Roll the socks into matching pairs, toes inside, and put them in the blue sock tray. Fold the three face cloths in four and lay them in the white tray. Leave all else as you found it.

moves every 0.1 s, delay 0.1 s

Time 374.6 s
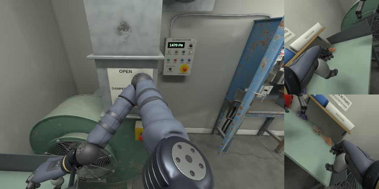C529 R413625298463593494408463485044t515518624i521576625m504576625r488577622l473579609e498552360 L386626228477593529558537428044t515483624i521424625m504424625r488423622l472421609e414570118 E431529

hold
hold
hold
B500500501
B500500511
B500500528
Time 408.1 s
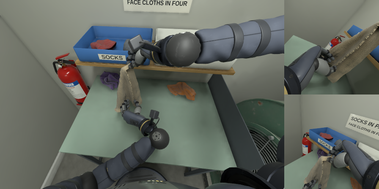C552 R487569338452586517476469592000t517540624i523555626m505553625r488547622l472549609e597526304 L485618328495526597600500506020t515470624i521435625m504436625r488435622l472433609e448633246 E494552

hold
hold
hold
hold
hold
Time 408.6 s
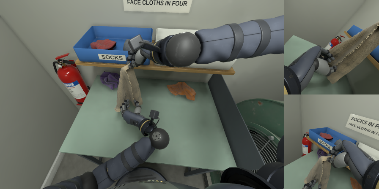C552 R487569338452586517476469592000t517540624i523555626m505553625r488547622l472549609e597526304 L485618328495526597600500506020t515470624i521435625m504436625r488435622l472433609e448633246 E494552

hold
hold
hold
hold
hold
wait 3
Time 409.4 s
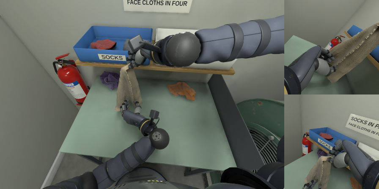C552 R487569338452586517476469592000t517540624i523555626m505553625r488547622l472549609e597526304 L485618328495526597600500506020t515470624i521435625m504436625r488435622l472433609e448633246 E494552

hold
hold
hold
hold
L499500501500503500500
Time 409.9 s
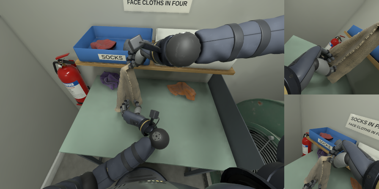C552 R487569338452586517476469592000t517540624i523555626m505553625r488547622l472549609e597526304 L485618328495526597600500505020t515470624i521435625m504436625r488435622l472433609e448633246 E494552

L498500503500507500500
L497500504500512500500
L496500504500515500500
L496500505500517500500
L497500505500516500500
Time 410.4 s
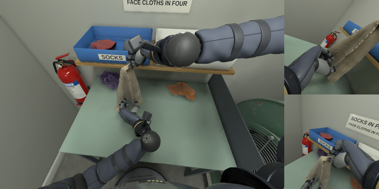C552 R487569338452586517476469592000t517540624i523555626m505553625r488547622l472549609e597526304 L484618330516526595599500484020t515470624i521435625m504436625r488435622l472433609e437634245 E494552

L498500504500513500500e473497502
L499500503500509500500e480497503
hold
hold
L500499500500500500500
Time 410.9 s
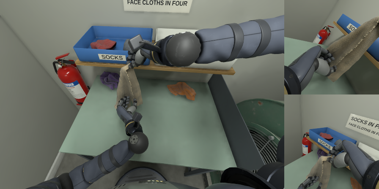C552 R487569338452586517476469592000t517540624i523555626m505553625r488547622l472549609e597526304 L484618332529526592595500470020t515470624i521435625m504436625r488435622l472433609e428633245 E494552

hold
hold
L501500499t500496500i500505500m500504500r500505500l500505500
L502500499
L503500498i500505500m500505500r500505500l500506500
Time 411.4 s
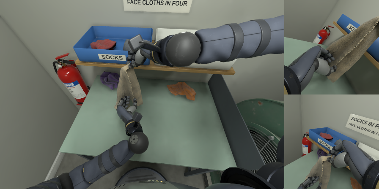C552 R487569338452586517476469592000t517540624i523555626m505553625r488547622l472549609e597526304 L484618331529526592595500470014t515468624i521439625m504439625r488439622l472436609e429633245 E494552

L503500499t500497500i500505500m500505500r500505500l500506500
L503500499t500497500i500505500m500505500r500505500l500506500
L502500499t500497500i500505500m500505500r500505500l501506500
Lt500496500i500505500m500505500r500505500l501506500
L501500499i500505500m500505500r500505500l500506500
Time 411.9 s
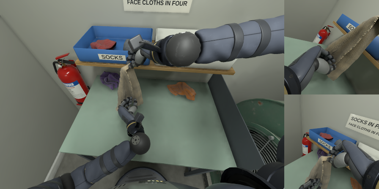C552 R487569338452586517476469592000t517540624i523555626m505553625r488547622l472549609e597526304 L486618331529526592595500470002t515463624i521446626m504447625r488447622l473446609e430633245 E494552

Lt500496500i500506499m500505500r500505500l500506500
L500500500t499496500i500506499m500505500r500506500
Lt499496500m500505500
Lt500495500
Lt500494500
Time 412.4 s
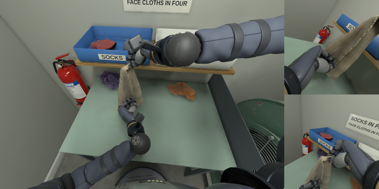C552 R487569338452586517476469592000t517540624i523555626m505553625r488547622l472549609e597526304 L486618331529526592595500470000t515460625i522450626m504452626r488453622l472451609e430633245 E494552

L500500500t500493499
hold
Lt502483493i498510496m500505497
Lt504470485i497518492m501509495
Lt506462478i497523489m501512493
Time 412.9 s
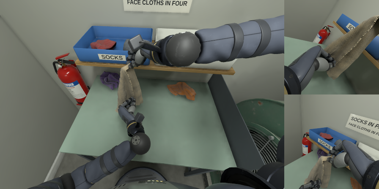C552 R487569338452586517476469592000t517540624i523555626m505553625r488547622l472549609e597526304 L486618331529526592595500470000t514456624i521450626m504453626r488453622l472451609e430633245 E494552

Lt506464479
hold
hold
hold
hold
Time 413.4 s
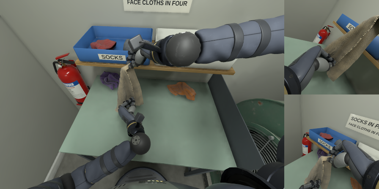C552 R487569338452586517476469592000t517540624i523555626m505553625r488547622l472549609e597526304 L486618331529526592595500470000t514454624i522450625m505453626r488453622l472451609e430633245 E494552

hold
Lm500511493
hold
hold
hold
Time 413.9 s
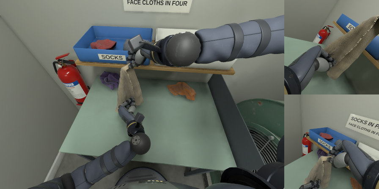C552 R487569338452586517476469592000t517540624i523555626m505553625r488547622l472549609e597526304 L486618331529526592595500470000t513453623i521451625m503453625r488453622l472451609e430633245 E494552

hold
hold
hold
hold
hold
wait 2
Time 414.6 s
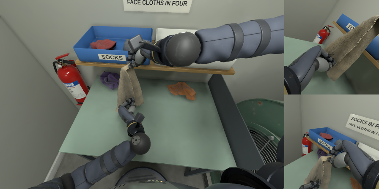C552 R487569338452586517476469592000t517540624i523555626m505553625r488547622l472549609e597526304 L486618331529526592595500470000t513453623i521451625m503453625r488453622l472451609e430633245 E494552

hold
hold
hold
hold
hold
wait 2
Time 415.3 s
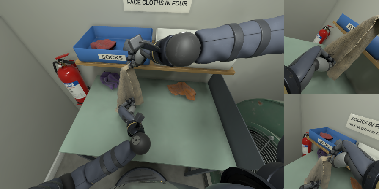C552 R487569338452586517476469592000t517540624i523555626m505553625r488547622l472549609e597526304 L486618331529526592595500470000t513453623i521451625m503453625r488453622l472451609e430633245 E494552

hold
hold
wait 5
L498499498499502500500
L495498495499503501500
L492497493499505501500
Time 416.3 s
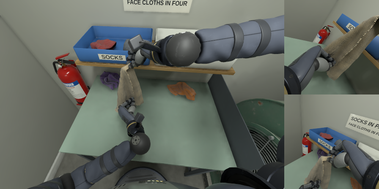C552 R487569338452586517476469592000t517540624i523555626m505553625r488547622l472549609e597526304 L485617330531527591595500468000t513453623i521451625m503453625r488453622l472451609e428633244 E494552

L490496492498506501500
L489495491498506501500
L490496491498506501500
L492497493498505500500
L494497496499503500500
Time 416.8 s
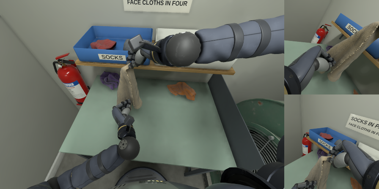C552 R487569338452586517476469592000t517540624i523555626m505553625r488547622l472549609e597526304 L481616326539530587591500459000t513453623i521451625m503453625r488453622l472451609e418631241 E494552

Lt502504501i500499500m501496500r500496500l500496500
L500500499500501500500t501505501i500498501
Li500499500m500496500
Lt500496498i500504499m499500500
Lt500496498i500503499m500501500
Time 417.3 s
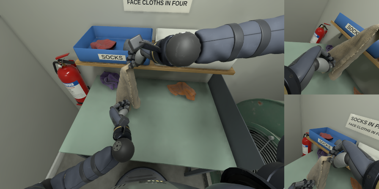C552 R487569338452586517476469592000t517540624i523555626m505553625r488547622l472549609e597526304 L480615325541531586590500456000t514458624i522448626m503449625r488450622l472447609e416630241 E494552

hold
Lt501498499
hold
hold
hold
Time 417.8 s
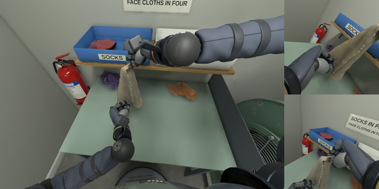C552 R487569338452586517476469592000t517540624i523555626m505553625r488547622l472549609e597526304 L480615325541531586590500457000t513458623i522451625m504450625r488449622l472447609e416630241 E494552

hold
Li500499500
hold
hold
hold
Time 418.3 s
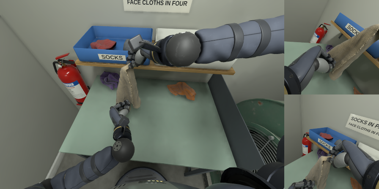C552 R487569338452586517476469592000t517540624i523555626m505553625r488547622l472549609e597526304 L480615325541531586590500457000t513458623i522451625m504450625r488449622l472447609e416630241 E494552

Lt501497499
hold
hold
Li501499500
hold
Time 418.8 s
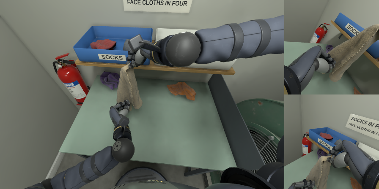C552 R487569338452586517476469592000t517540624i523555626m505553625r488547622l472549609e597526304 L480615325541531586590500457000t513459624i522451625m504450625r488449622l472447609e416630241 E494552

hold
Lt500497499
hold
hold
hold
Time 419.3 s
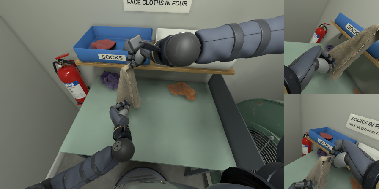C552 R487569338452586517476469592000t517540624i523555626m505553625r488547622l472549609e597526304 L480615325541531586590500457000t513458623i522451625m504450625r488449622l472447609e416630241 E494552

Li500498501
hold
hold
hold
hold
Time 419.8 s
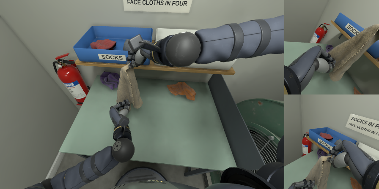C552 R487569338452586517476469592000t517540624i523555626m505553625r488547622l472549609e597526304 L480615325541531586590500457000t513458623i522449626m504450625r488449622l472447609e416630241 E494552

Lt500497499
hold
hold
Li500501499
hold
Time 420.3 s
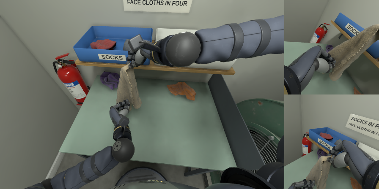C552 R487569338452586517476469592000t517540624i523555626m505553625r488547622l472549609e597526304 L480615325541531586590500457000t513458623i522450626m504450625r488449622l472447609e416630241 E494552

hold
hold
hold
hold
hold
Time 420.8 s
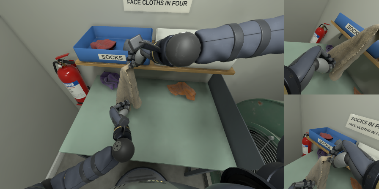C552 R487569338452586517476469592000t517540624i523555626m505553625r488547622l472549609e597526304 L480615325541531586590500457000t513458623i522451625m504450625r488449622l472447609e416630241 E494552

hold
hold
hold
Li500498500
hold
hold
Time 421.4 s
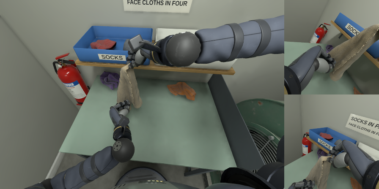C552 R487569338452586517476469592000t517540624i523555626m505553625r488547622l472549609e597526304 L480615325541531586590500457000t513458623i522451625m504450625r488449622l472447609e416630241 E494552

hold
Lt500497499
hold
hold
hold
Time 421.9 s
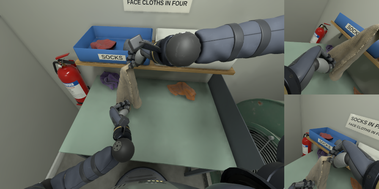C552 R487569338452586517476469592000t517540624i523555626m505553625r488547622l472549609e597526304 L480615325541531586590500457000t513458623i522451625m504450625r488449622l472447609e416630241 E494552

hold
hold
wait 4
Li501498500
hold
Lt500498499
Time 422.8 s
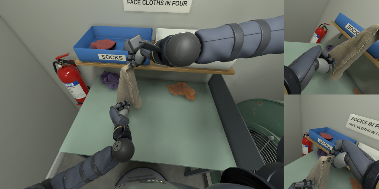C552 R487569338452586517476469592000t517540624i523555626m505553625r488547622l472549609e597526304 L480615325541531586590500457000t513458623i522451625m504450625r488449622l472447609e416630241 E494552

hold
hold
R499500500499503500500 L499499496500498500500i501497501r500499500
R498499500499507500500 L497499492500497500500t500503500i501492502m500496500r500494500l499495500
R497499499498511501500 L496499489501495500500t499513500i502485502m499485502r500486501l498489500
R495500499498513501500 L495499487501494500500t499518500i500480501m499483500r500483501l500486500
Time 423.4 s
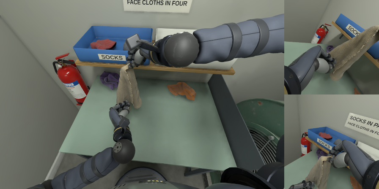C552 R487569338453586520485470594000t517540624i523555626m505553625r488547622l472549609e594525306 L478615322538530588592500460001t513462623i523446627m503445626r487444622l472443609e417631239 E494552

R495500499497514500500 L495499487501493499500t500515500i500484500m500488499r500489499
R495500500497515500500e475488508 L495499489502493499500t501508501i499490499m501494499r500494499l501492500e505502495
R495500500497515501500e475488507 L496499492502494500500i499497499
R495500500498514501500 L496499495501494500500t501500501
R496499500498514500500 L496500498501494500500t501499500i499501499
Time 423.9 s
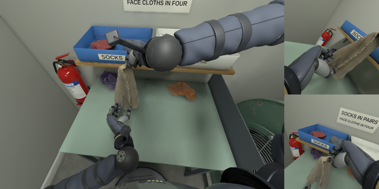C552 R485569338458587526508475596000t517540623i523555626m505554626r488547622l472549609e581520310 L476615317528528592596500470030t513477624i523430626m504432625r487432622l472430610e420632236 E494552

R496499499497514500500 L496500500501494500500t501499500
R495500499497514501500 L496500501500494500500
R495500500497514501500 L496499501500495499500t501499500i499501500
R495500500497515500500e475493503 L496499501500495500500t501499500
R495500500497515500500e474493501 L496499501501495500500e510503493
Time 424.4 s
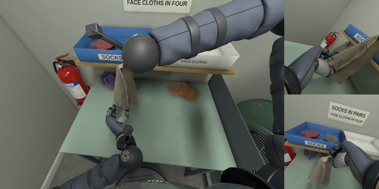C552 R483569338464588532533480592000t516540623i523555626m505554626r488547622l472549609e568517313 L473614318519527594598500481029t514475624i521432625m504432625r487432622l472430610e424633236 E494552

R495500500498514500500 L495499501501495500500e513503490
R496499499498514501500 L495500501500495500500e512503491
R496499500497514501500 L496500502500495500500
R496500500497514500500 L496500503501495500500
R496500500498511500500 L496500503501496500500
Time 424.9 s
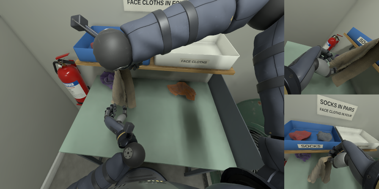C552 R481569338473589536557485581000t516541623i523555626m505554626r488547622l472549609e555516313 L471614319510526596599500490028t514475624i521432625m504432625r487432622l472430610e430635233 E494552

R497500500499508500500 L497499502500497500500
L499499500500498500500
R500500500
hold
hold
